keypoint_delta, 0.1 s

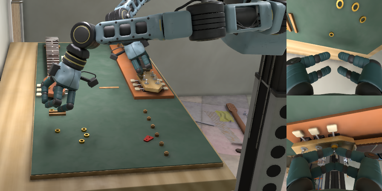R 51 510 1379, 52 85 3, -6 0 100, 4, tips 19 -9 109, 19 11 109, -19 6 107, -19 -6 107. L -216 484 975, -41 89 -20, 46 1 -89, 15, tips 19 15 110, 19 -16 110, -19 -15 109, -19 15 109. Base. Camera 574, 3 40 92, 100 -7 0

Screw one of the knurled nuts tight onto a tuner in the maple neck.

R507501528465499428490499412t500506496i500490493m500495497r500505497 L500500500500501500500501500t500500500i500499500m500500500r500500500 B500500500
